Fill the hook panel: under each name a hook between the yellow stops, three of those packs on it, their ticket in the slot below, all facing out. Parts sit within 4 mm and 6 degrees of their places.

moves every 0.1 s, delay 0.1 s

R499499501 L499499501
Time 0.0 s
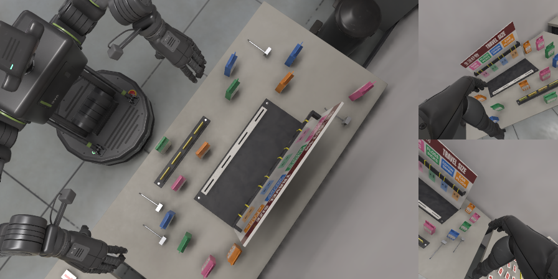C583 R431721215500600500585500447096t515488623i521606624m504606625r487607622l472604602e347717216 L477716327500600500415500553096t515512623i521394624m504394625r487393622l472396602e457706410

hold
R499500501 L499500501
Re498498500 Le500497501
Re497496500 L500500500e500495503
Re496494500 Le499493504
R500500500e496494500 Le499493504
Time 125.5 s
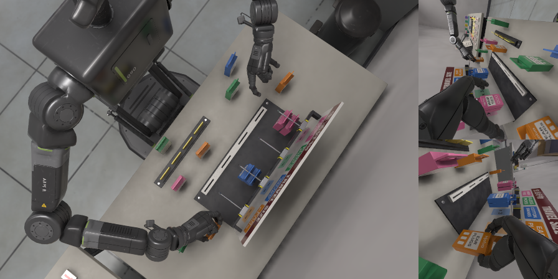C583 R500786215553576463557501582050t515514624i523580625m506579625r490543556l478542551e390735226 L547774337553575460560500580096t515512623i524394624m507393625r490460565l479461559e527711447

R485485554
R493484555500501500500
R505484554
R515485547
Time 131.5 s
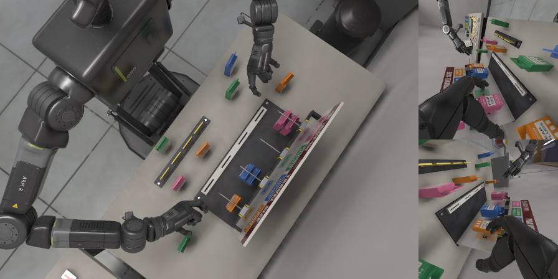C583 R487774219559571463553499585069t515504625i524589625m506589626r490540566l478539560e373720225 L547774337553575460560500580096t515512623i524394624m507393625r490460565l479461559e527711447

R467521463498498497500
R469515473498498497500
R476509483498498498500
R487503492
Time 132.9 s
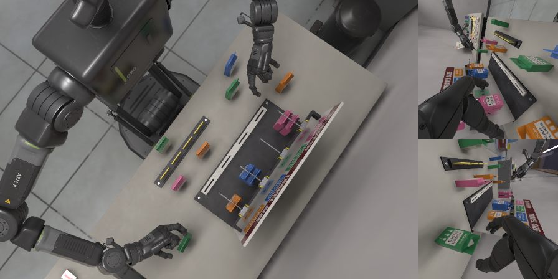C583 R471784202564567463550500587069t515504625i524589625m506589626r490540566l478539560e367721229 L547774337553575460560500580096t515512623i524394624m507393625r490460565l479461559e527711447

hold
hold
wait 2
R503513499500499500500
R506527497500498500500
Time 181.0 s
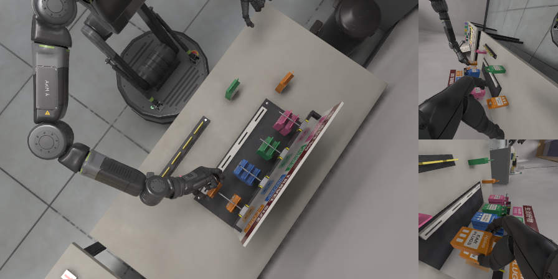C583 R502777246560567456559500580050t515514624i523580625m506579625r490543556l478542551e396720280 L543774398552575460560500580096t515512623i524394624m507393625r490460565l479461559e524711507

R515500489499498499500
R520501487499498499500
R521501485
R519502487
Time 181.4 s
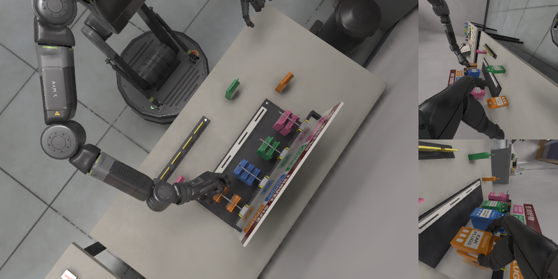C583 R508778242562566457557500582050t515514624i523580625m506579625r490543556l478542551e403722280 L543774398552575460560500580096t515512623i524394624m507393625r490460565l479461559e524711507

R514502490
R507502495
hold
hold
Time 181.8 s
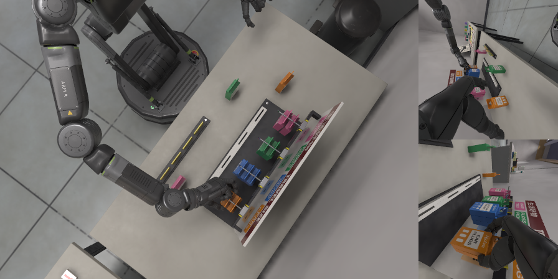C583 R514779238562566457557500582050t515514624i523580625m506579625r490543556l478542551e412724281 L543774398552575460560500580096t515512623i524394624m507393625r490460565l479461559e524711507

hold
hold
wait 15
Rt501515498i500494500
Rt501507500i500497500m500496500
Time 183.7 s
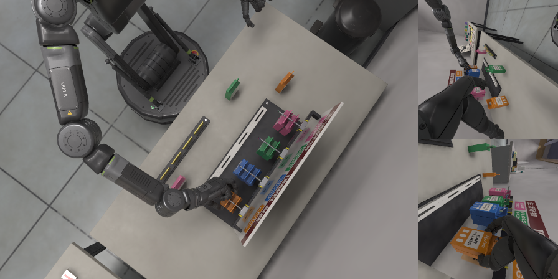C583 R513779238561566456558500582050t515514624i523580625m506579625r490543556l478542551e412724281 L543774398552575460560500580096t515512623i524394624m507393625r490460565l479461559e524711507

Rt500499500i499500500m500500501
Ri500501500m500501500
Rt500499500i500502500m500502500
Rt500499500i500502500m500502499
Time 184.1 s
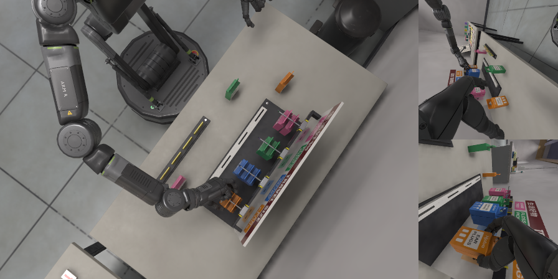C583 R513779238562566456558500582054t515512625i523581626m506581626r490543556l478542551e412724281 L543774398552575460560500580096t515512623i524394624m507393625r490460565l479461559e524711507

Ri500501500
Rt500496500i500504500m500504500r500499502l500499501
Ri500503500m500503500r500499504l500498504
Rl500499503
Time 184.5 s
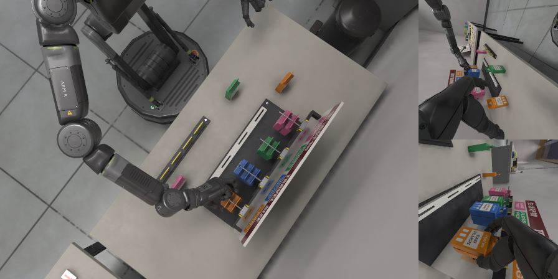C583 R513779238562566456558500582059t515510625i524584626m506584626r490542557l478541551e412724281 L543774398552575460560500580096t515512623i524394624m507393625r490460565l479461559e524711507

Rm500501500r500499506l501499505
R493495505t500496500i500504500m500504500
R483489512r500500504l500500503e472489494
R470487519r500500502l500500502e456485494
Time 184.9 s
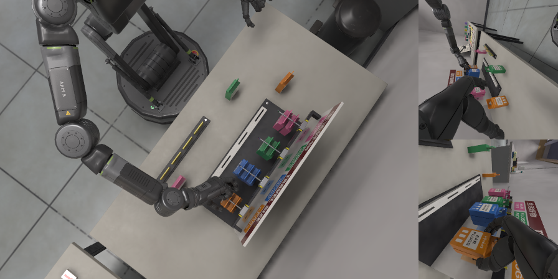C583 R512778239561566456558501582066t515506625i524587626m506587626r490541563l479540557e411724281 L543774398552575460560500580096t515512623i524394624m507393625r490460565l479461559e524711507

R461490523r500500502l500500502e449485497
R457505519501501500500m500501500
R457522512
R456529507501502501500r500500501
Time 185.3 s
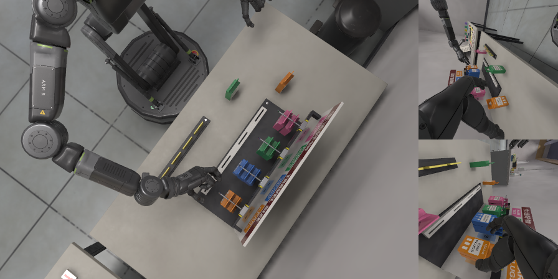C583 R496777247561566456559500581070t515504625i524589626m506589625r490541565l478540559e392719280 L543774398552575460560500580096t515512623i524394624m507393625r490460565l479461559e524711507

R454526506l501499501
R451515509500502500500e459501513
R451502515501501500500e455494515
R458494515e462489513
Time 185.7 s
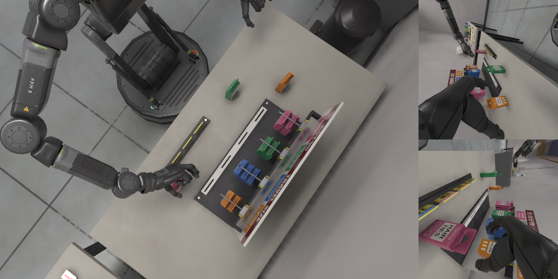C583 R477786250559566455561500579070t515504625i524589626m506589625r490541566l479539560e377720284 L543774398552575460560500580096t515512623i524394624m507393625r490460565l479461559e524711507

R471493512e474487509
R484496507e486492505
Re495498502
hold
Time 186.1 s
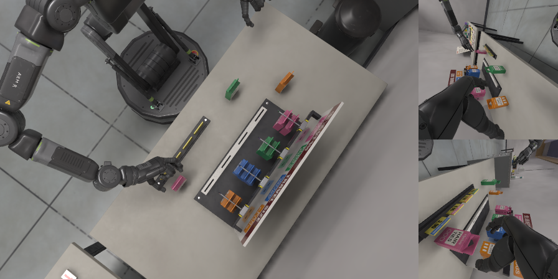C583 R466784255559567455561500579070t515504625i524589626m506589625r490541566l479539560e365716288 L543774398553575460560500580096t515512623i524394624m507393625r490460565l479461559e524711507

R501500500500501500500
hold
hold
R500499500
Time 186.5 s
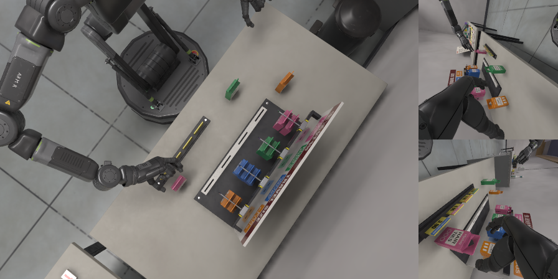C583 R466784255559567454561500579070t515504625i524589626m506589625r490541566l479539560e364716289 L543774398553575460560500580096t515512623i524394624m507393625r490460565l479461559e524711507

hold
R501503499
R504516497500498500500e507519502
R506529495e512533505
R508536494e515539508
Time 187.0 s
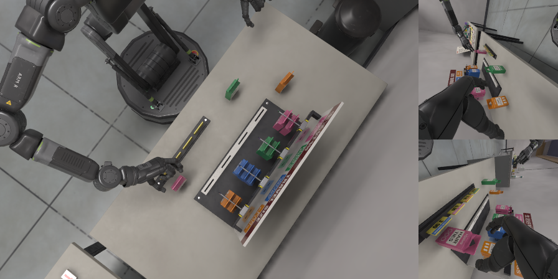C583 R467786254559567455561500580070t515504625i524589626m506589625r490541566l479539560e365719289 L543774398553575460560500580096t515512623i524394624m507393625r490460565l479461559e524711507

R507534494t500502500i500497500m500496500
R506527496t500508500i500491500m500491500
R504517497t500511500i500490500m500490500
R502507499i500496500m500495500
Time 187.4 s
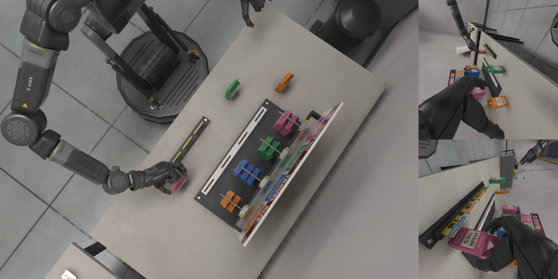C583 R469800252560567456560499580064t516506625i524586626m506586626r490541566l479539560e372732292 L543774398553575460560500580096t515512623i524394624m507393625r490460565l479461559e524711507

Rt499503500i500497500m500497500
Rt500501500
Rt501507499i500495499m500495499r500500497l500500498
Rt501513498i500493499m500493498
Rt501513498r500500497l501500497
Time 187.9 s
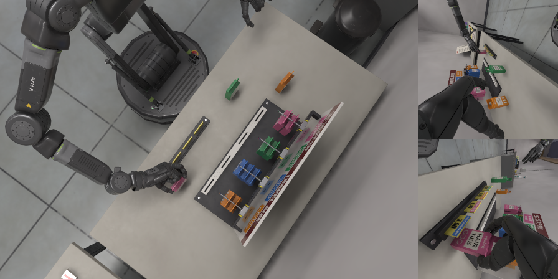C583 R470802252560567456560500580053t515512625i524580626m506580626r490541566l479539559e373734292 L543774398553575460560500580096t515512623i524394624m507393625r490460565l479461559e524711507

Rt501515498i499492499m500492498r500500497l501501497
R501499500m500492499r500500497
R502492501r500500497l500500498
R504481503r500500497l500500498
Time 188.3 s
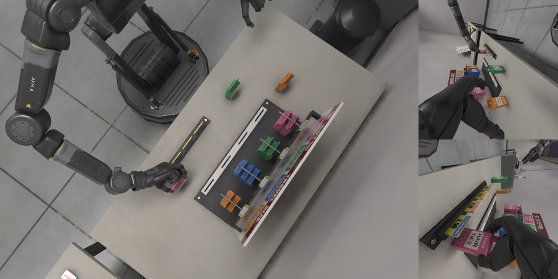C583 R470802252560567456560500580050t515513624i524579625m506579625r490541561l479540556e373734292 L543774398553575460560500580096t515512623i524394624m507393625r490460565l479461559e524711507

R513476511
R527479523r500501497l500501498
R538484532500499500500
R542487534e517496491
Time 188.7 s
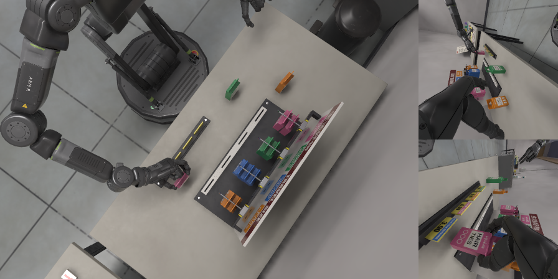C583 R475795256560567456560500580050t515513624i523579625m507579625r490541559l479540553e372730290 L543774398553575460560500580096t515512623i524394624m507393625r490460565l479461559e524711507

R543488535r499501498l500501499
R542488535
R542488536
R541488536
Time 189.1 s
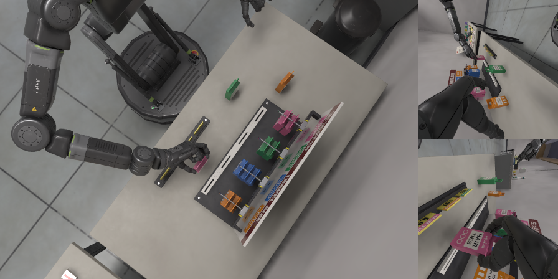C583 R492790270560567456559500580050t515513624i523579625m507579625r490542556l478541552e381729286 L543774398553575460560500580096t515512623i524394624m507393625r490460565l479461559e524711507

R541488536
R541489535
R541489535
R541489535
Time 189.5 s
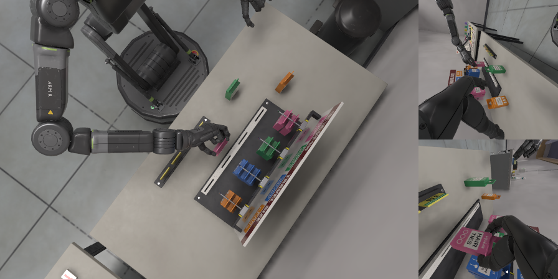C583 R510785285560567456559500581050t515513624i523579625m507579625r490542556l478541552e394730284 L543774398552575460560500580096t515512623i524394624m507393625r490460565l479461559e524711507

R541487535
R541488535
R541488535
R541488534
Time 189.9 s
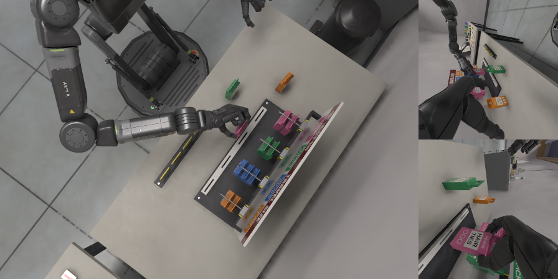C583 R527781299560567456559500581050t515513624i523579625m507579625r490542556l478541552e409738288 L543774398552575460560500580096t515512623i524394624m507393625r490460565l479461559e524711507

R541489532
R541491529
R534494518
R523499504
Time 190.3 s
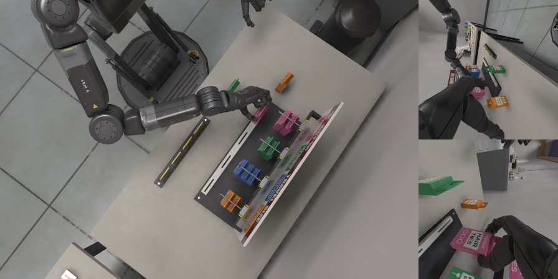C583 R544777312560567456559500580050t515513624i523579625m507579625r490542556l478541552e427743295 L543774398552575460560500580096t515512623i524394624m507393625r490460565l479461559e524711507

R512500496
R503501496
hold
hold
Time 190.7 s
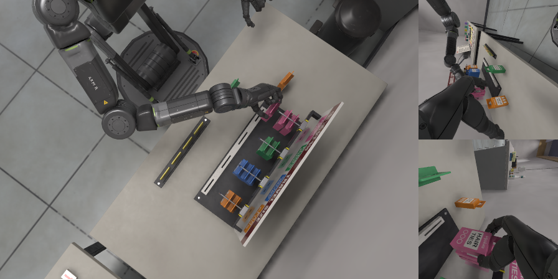C583 R551777313560567456559500580050t515513624i523579625m507579625r490542556l478541552e434742297 L543774398552575460560500580096t515512623i524394624m507393625r490460565l479461559e524711507

hold
hold
R506499495499499499500
R513500490499499498500
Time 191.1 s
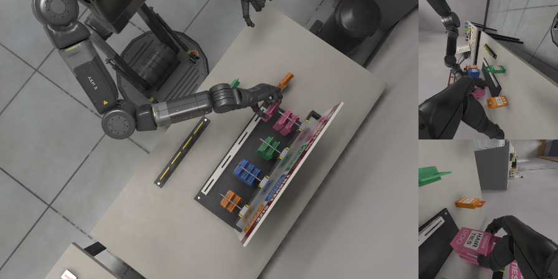C583 R551777313560567456559500580050t515513624i523579625m507579625r490542556l478541552e434742297 L543774398552575460560500580096t515512623i524394624m507393625r490460565l479461559e524711507

R515502488
R512505491
R506503495
R501501498
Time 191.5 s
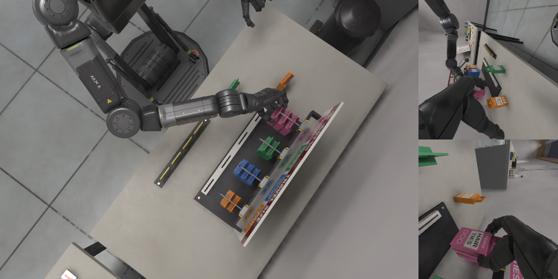C583 R557778309561566456559500581050t515513624i523579625m507579625r490542556l478541552e438740298 L543774398552575460560500580096t515512623i524394624m507393625r490460565l479461559e524711507

hold
hold
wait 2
R498499500
hold
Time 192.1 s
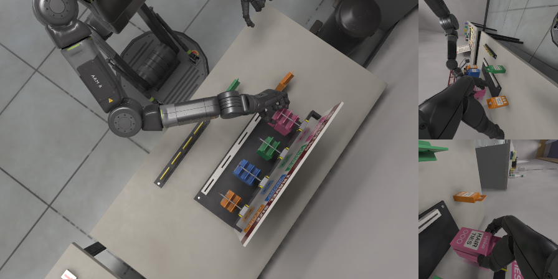C583 R557779309561565456559500581050t515513624i523579625m507579625r490542556l478541552e439740298 L543774398552575460560500580096t515512623i524394624m507393625r490460565l479461559e524711507

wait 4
Rt501511499i500494500m499494499r500501500l500500499
Rt500504500i500498500m500498500l500501500
Rt500499500i500501500m500501500r500499500l500500501
Rt500499500i500501500m500501500r500499500l500500501
